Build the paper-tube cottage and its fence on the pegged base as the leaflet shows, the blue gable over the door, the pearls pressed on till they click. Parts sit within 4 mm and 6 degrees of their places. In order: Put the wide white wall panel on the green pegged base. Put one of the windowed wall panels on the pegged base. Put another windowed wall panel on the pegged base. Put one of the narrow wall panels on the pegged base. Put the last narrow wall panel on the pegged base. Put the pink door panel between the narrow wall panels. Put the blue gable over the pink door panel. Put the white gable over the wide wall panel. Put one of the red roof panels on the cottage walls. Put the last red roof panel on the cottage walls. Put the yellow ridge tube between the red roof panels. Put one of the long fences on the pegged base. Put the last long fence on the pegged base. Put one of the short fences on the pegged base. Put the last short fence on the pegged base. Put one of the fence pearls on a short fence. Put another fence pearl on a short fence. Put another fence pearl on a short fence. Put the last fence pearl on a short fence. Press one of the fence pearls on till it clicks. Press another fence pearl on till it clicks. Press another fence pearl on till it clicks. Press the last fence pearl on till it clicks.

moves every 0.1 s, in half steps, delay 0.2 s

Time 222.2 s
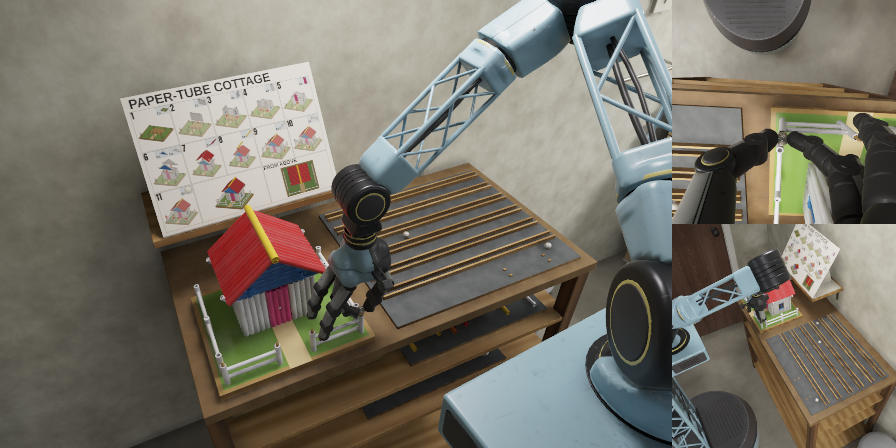C538 R504692424500600500408500460011t500480676i530595676m500514678r470595676e591551448

hold
Rt500505498m500493497
R500498500t500501500m500498500
Rt500499500m500501500
R500496500
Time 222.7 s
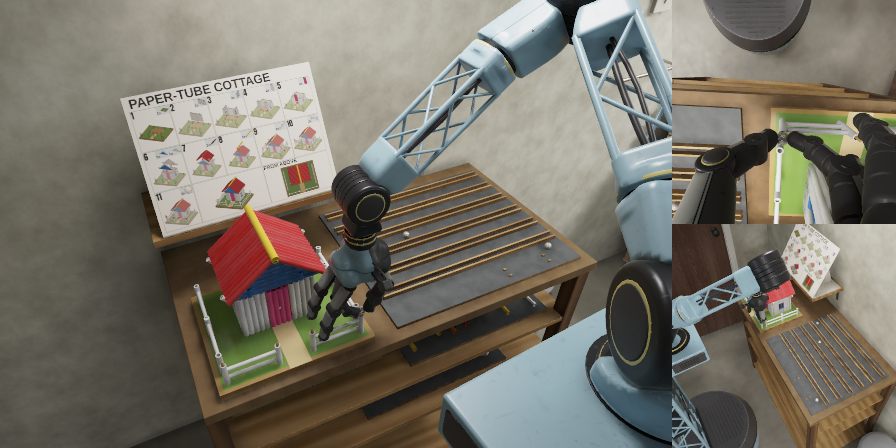C538 R504692424500600500408500460011t500480676i530595676m500514678r470595676e591551448

Rt500499500
R500496500t500499500m500501500
Rt500496500m500504500
R500494500t500492500i500512494m500509500r500512494
R504480504t500494500i500517491r500517491
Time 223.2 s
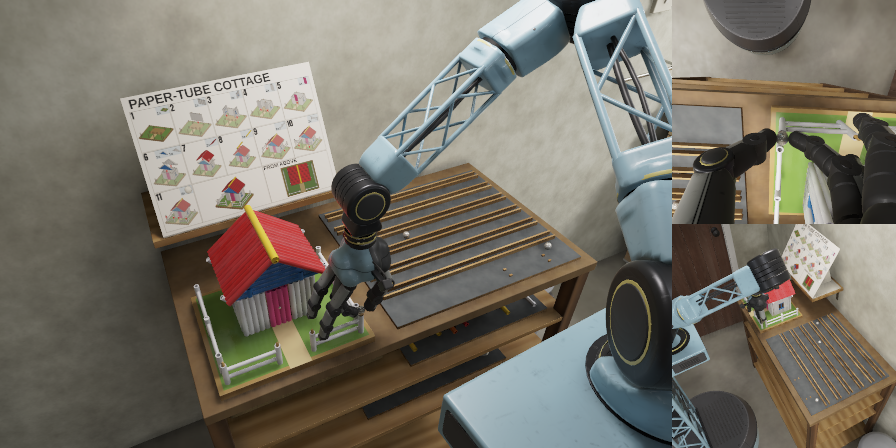C538 R504691424500600500408500460014t500478676i530595676m500516678r470595676e592551447

R510466510t500497500i500520487r500520488
R531472525i500515489r500516489e546482488
R554490544i500513490r500513490e566494492
R572504561i500509493e580502491
R581508571r500505496e584502489
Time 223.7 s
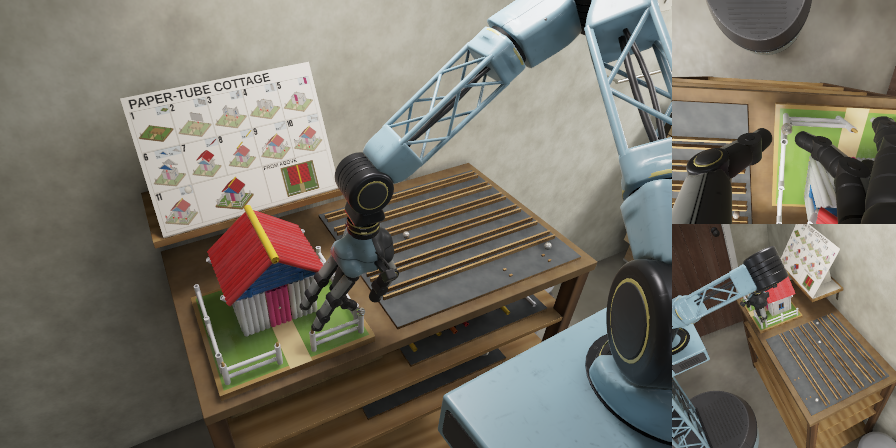C538 R506686427500600500408500460029t500472676i530615665m500525678r470616665e596547445

R579512579i500503498e582508489
R571514588r500501499e572514491
R557518594e558524498
R542518601r500501499e542526503
R530520607e528536509
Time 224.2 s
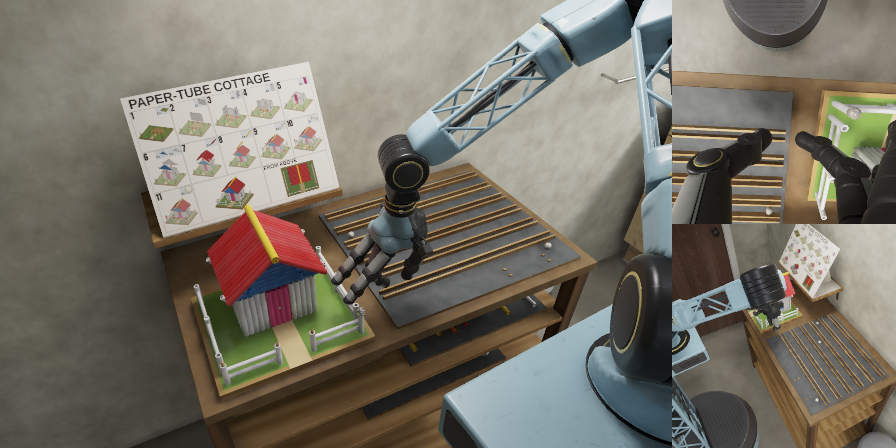C538 R525688445500600500408500460029t500472676i530625657m500525678r470624658e617549443

R520522611e517542515
R516522610e511544518
R514522610e505544518
R514522610e501544518
R514522610e495548520
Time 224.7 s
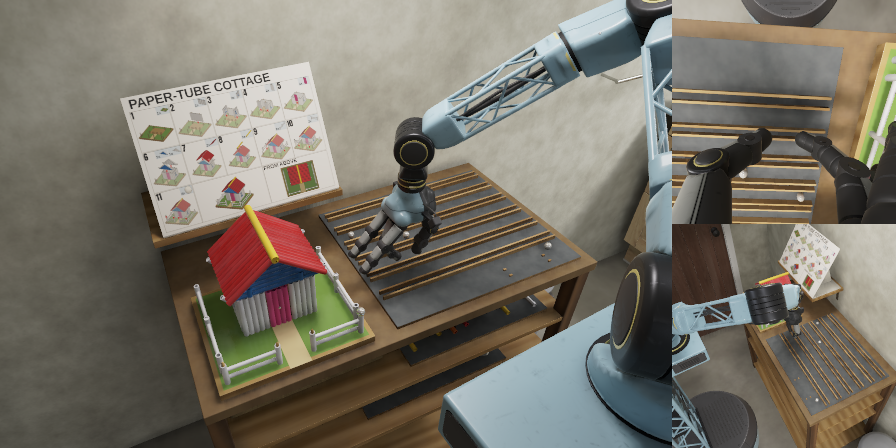C538 R533693469500600499408500460029t500472676i530625657m500525678r470623659e624559445

R514522612e493550520
R514522606e491548518
R511518586e489536514
R506516560e490528510
R503508530
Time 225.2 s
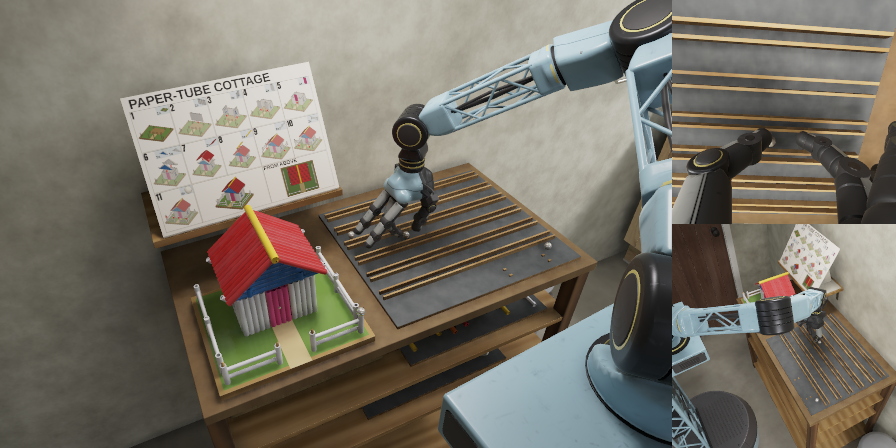C538 R537698497500600499408500460029t500472676i530625657m500525678r470623659e624572451

hold
R500498500
hold
hold
R500500500
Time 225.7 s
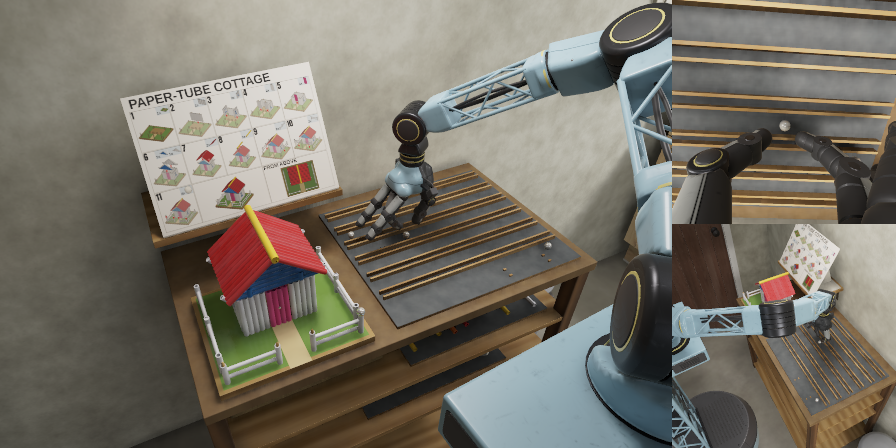C538 R538701508500600499408500460029t500472676i530625657m500525678r470623659e622576452

R500508500
R498522498502500500500
R498532496
R498532496
R500526498
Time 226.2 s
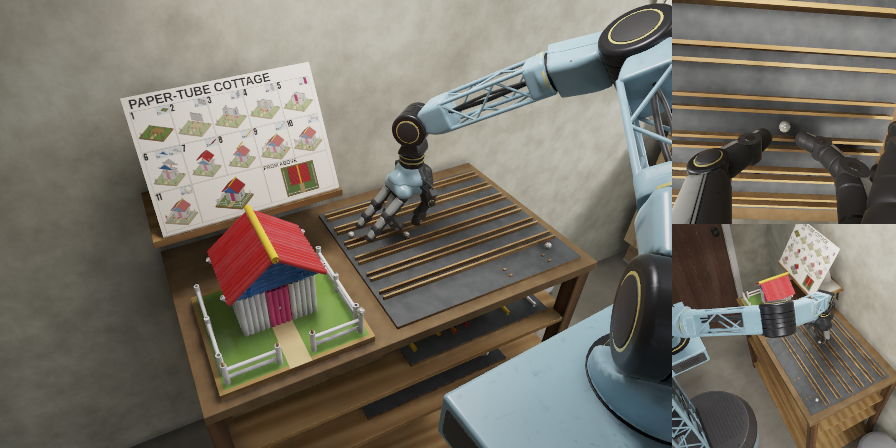C538 R538703508500600500408500460029t500472676i530625657m500525678r470623659e622576452

R498522500e500518504
R498516500
R500510500
hold
hold
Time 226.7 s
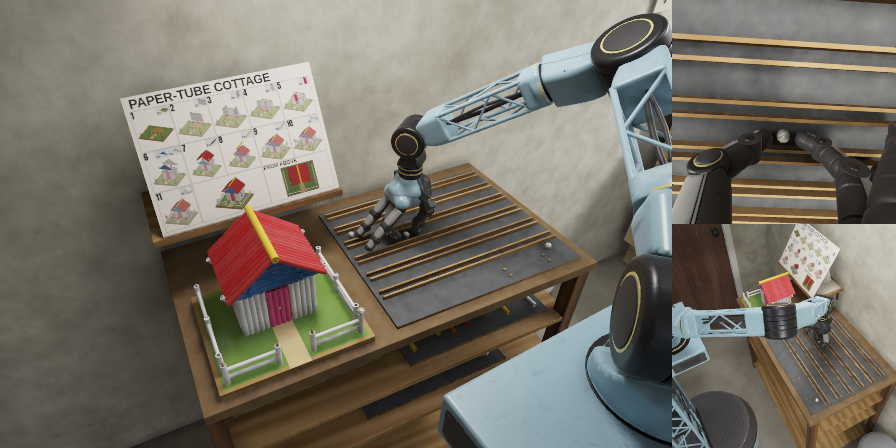C538 R538709507501600500408501460029t500473676i530625657m500525678r470623659e621580454

Rt500502500m500498500
Rt500506500m500495500
R500502498t500505500m500491500
R498502498t500505500m500495500
Rt500506500m500495500
Rt500506500m500496500
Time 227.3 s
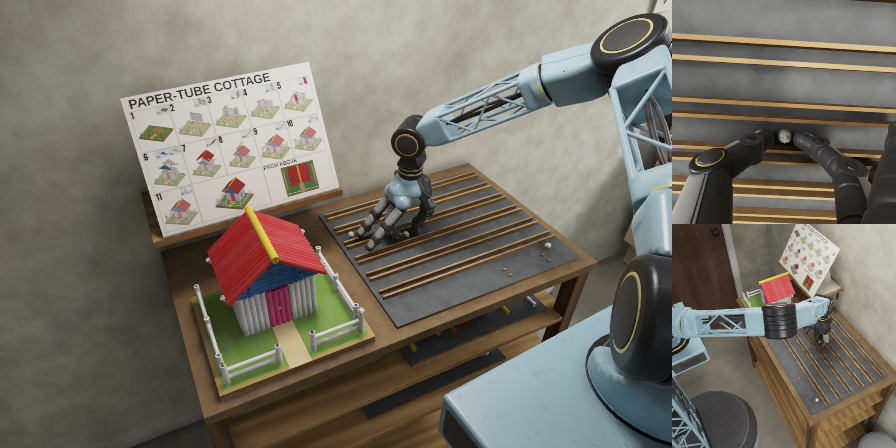C538 R538709507501600501408501460022t500475676i530625657m500521678r470623659e621580454

Rt500506499
Rt500504499m500497499
Rt500506498i500497502m500493497r500499500
Rt500509497i500493506m500488495r500495504
Ri500493506r500492507
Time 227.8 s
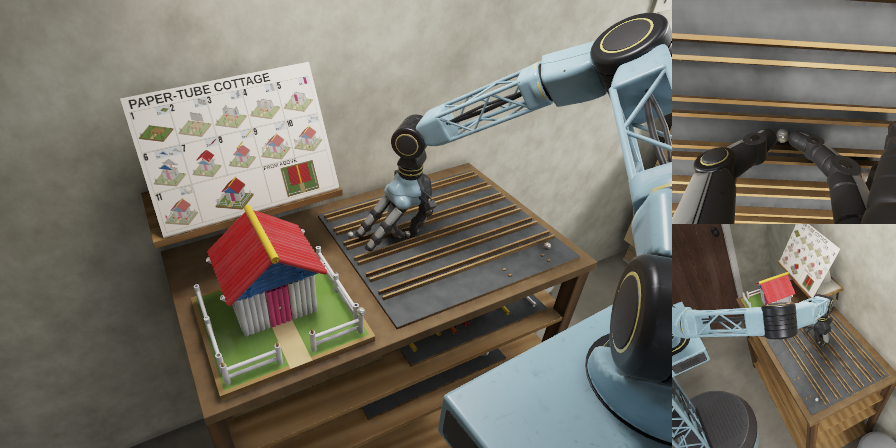C538 R538709507501600501408501460014t500478677i530625657m500516679r470623659e621580454

Rt500509496i500492506r500493505
Ri500492506r500494504
Rt500509497i500492506r500495503
Ri500492505r500492505
R500498498i500492505r500492505
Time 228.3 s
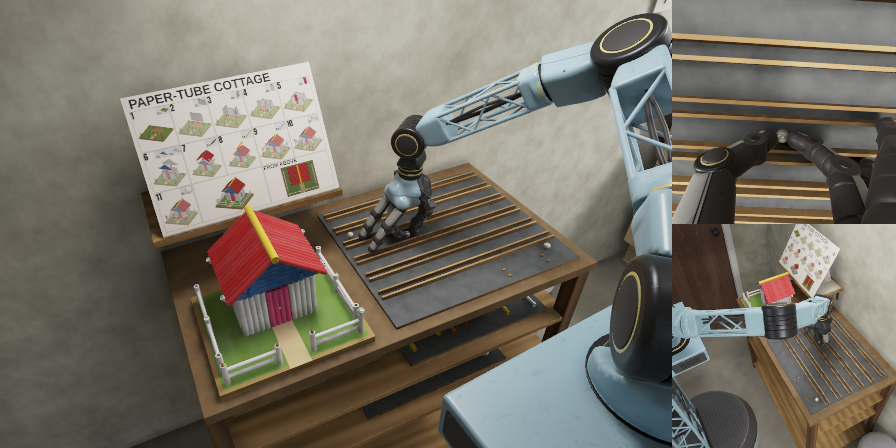C538 R538709507501600501408501460011t500480676i530614665m500514677r470612668e621580454

R498482492i500492505r500493504
R495466480i500492505r500495503
R488458450e510460488
R481462419t500506498m500493498r500497501e509450484
R476468399t500504499i500501499m500496499r500500499e505446482
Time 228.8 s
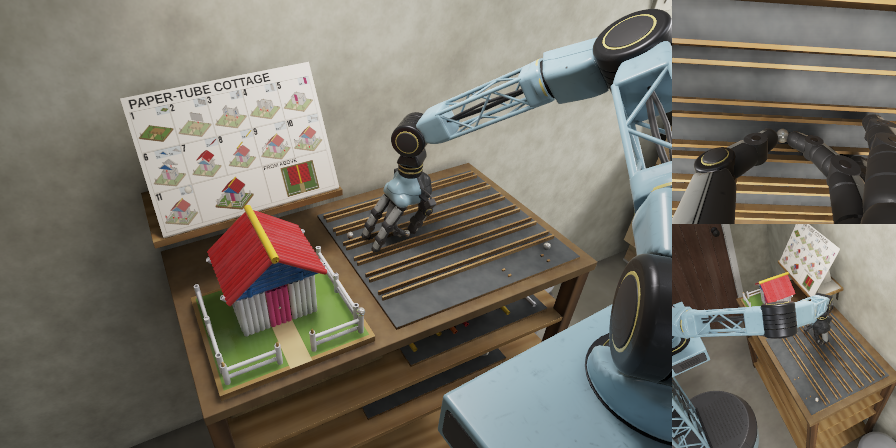C538 R538706506500600501408501460011t500480676i530603673m500514677r470602673e621577453

R474466393i500503498r500502498e499444482
R474466389m500494498e495446482
R474466389t500505498i500501499m500492497r500501499e491446482
R474466389t500506498i500498501m500491497r500498501e489450482
R474464389t500507497i500496502m500490496r500496502e485452483
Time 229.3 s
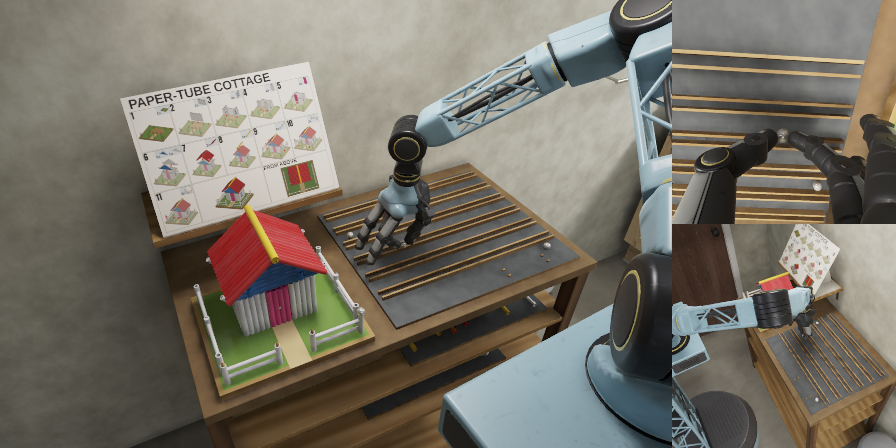C538 R532697482500600502408501460012t500480676i530602673m500515678r470602673e622563448

R474466389t500508497i500495502m500489495r500495503e481452483
R472468391r500495502e477456485
R466470393i500496502r500496502e468462489
R456472395e456468494
R440478402e440476500
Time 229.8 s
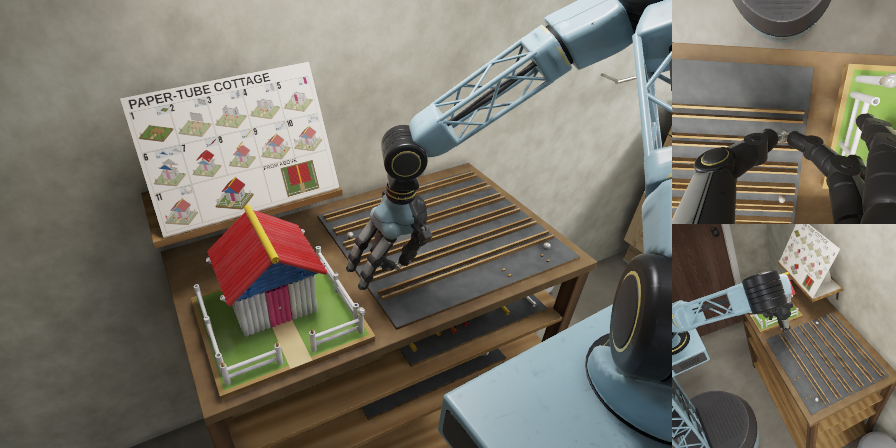C538 R526689456500600502408501460011t500480676i530598675m500514678r470598675e617550444

R427484411e424488507
R415492421e410498511
R406496431t500507498i500499500m500491497e404508513
R400500442m500490496e398518514
R396504448m500491497e398526514
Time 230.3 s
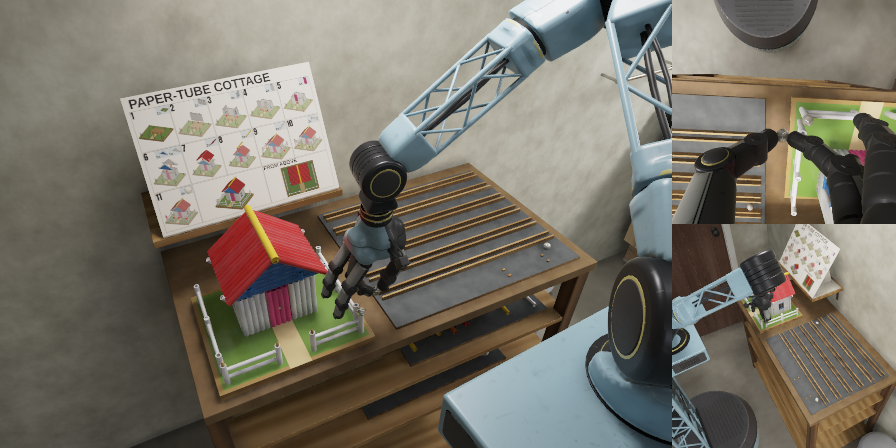C538 R511684431500600502408501460011t500480676i530595676m500514677r470595676e600545444

R398506454t500506498m500492497
R404508459t500505498i500501500m500493497
R431514470t500504499i500502499m500494498r500502499
R461520481i500506497r500506497e460528507
R486514493498500502500i500507496m500494498r500508496e488522508
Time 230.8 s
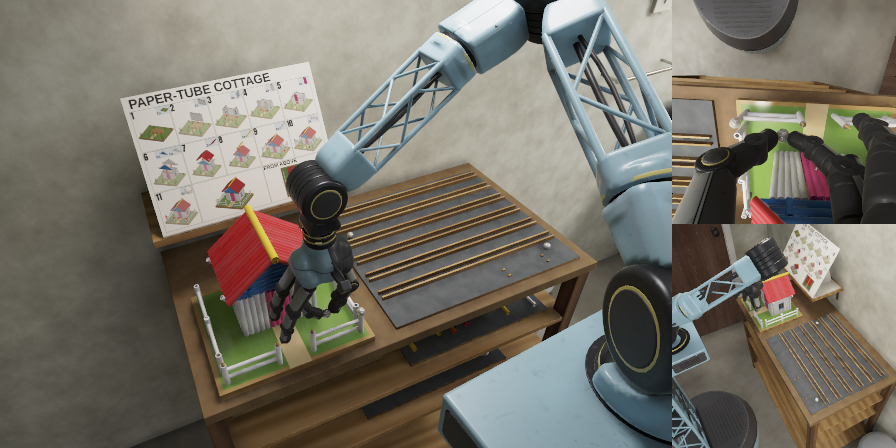C538 R483685417501600501408501460011t500480676i530595676m500515678r470595676e573550446

Rt500504498i500508496m500495498r500508496e500508504
R500500500i500507497r500506497
hold
Rt500503499i500503498r500503498
hold
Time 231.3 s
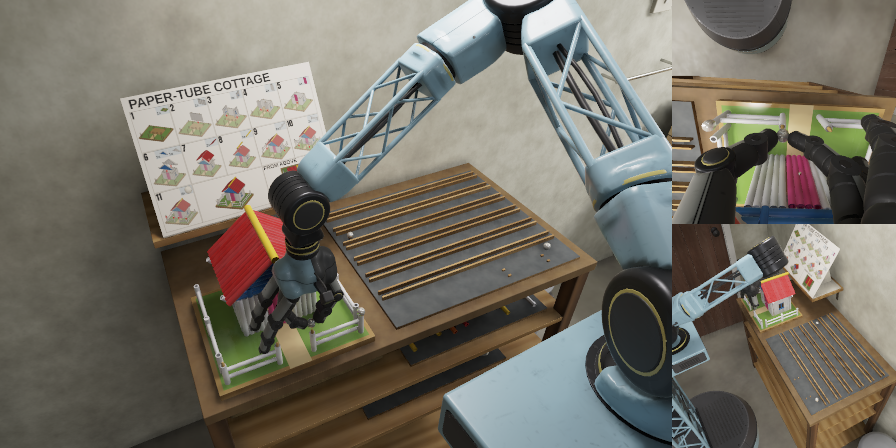C538 R478687414500600500408500460012t500480676i530604672m500515678r470604672e568553447

R500502500
R500506500
R500510502
R500512502
R500512500
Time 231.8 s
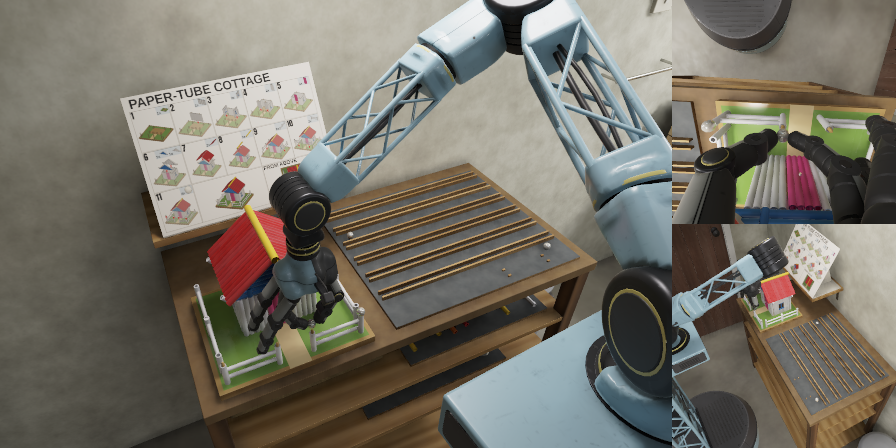C538 R478688414500600500408500460012t500480676i530607670m500515678r470607670e568553447

R500512500
R500512500
R500512500
R500510500
hold
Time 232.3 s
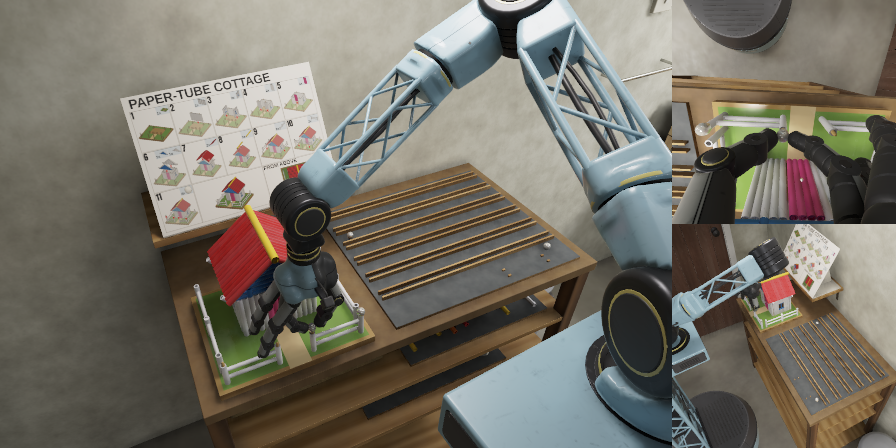C538 R478691414500600500408500460012t500480676i530607670m500515678r470607670e566555447

hold
R500500500
hold
Rt500504499i500499501m500494498r500499501
hold
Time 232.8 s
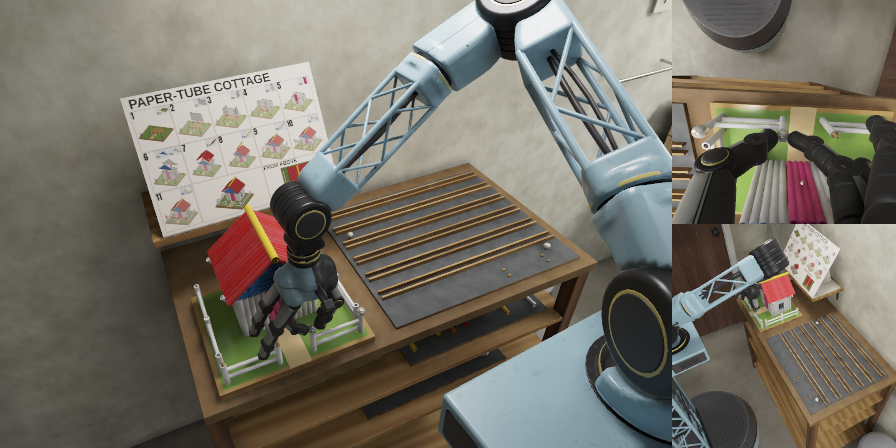C538 R478692414500600500408500460012t500480676i530607670m500515678r470607670e566556447

hold
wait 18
Rt500502499m500496499
R500498500t500501500m500499500
Rt500499500m500501500
R500496500
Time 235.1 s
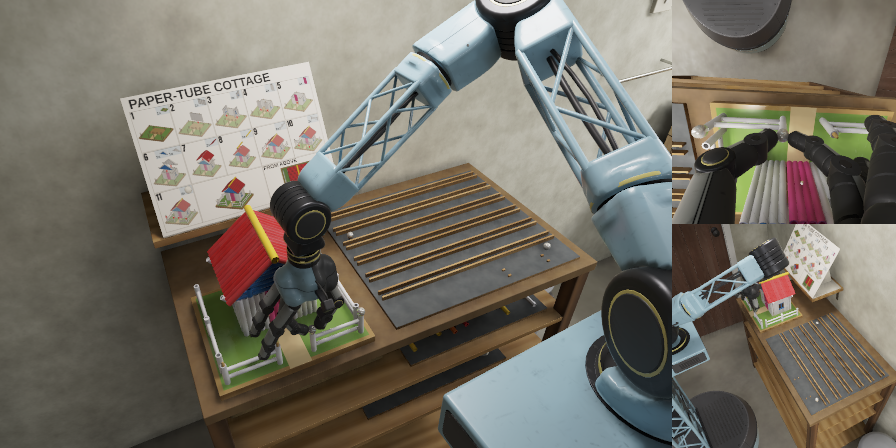C538 R478692414500600500408500460012t500480676i530606671m500515678r470606671e566556447

Rt500499500m500501500
R500496500t500498500m500501500
Rt500496500m500504500
R500494502t500493500i500508495m500508500r500508495
R504478504t500495500i500513491m500508500r500513491
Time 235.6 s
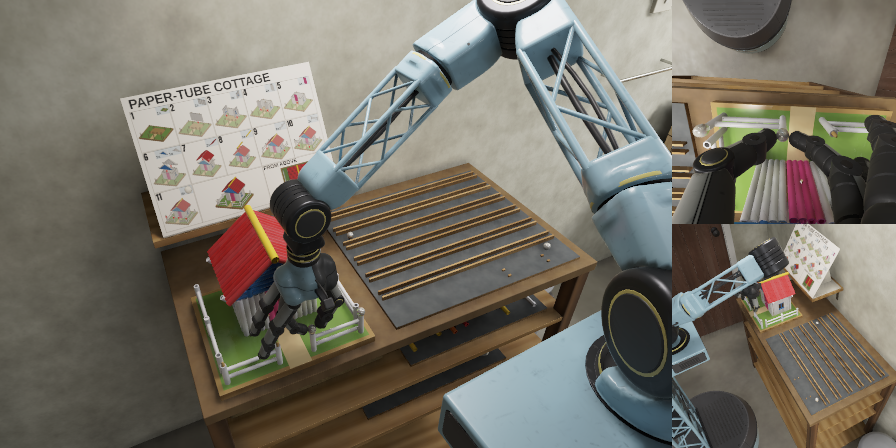C538 R478692414500600500408500460016t500478676i530606671m500517678r470606671e566555447

R512464508i500514490r500515489
R539468519i500511491r500511491
R563484534i500507494r500507494e570480500
R586496547r500504497e590486503
R596500553e598486501
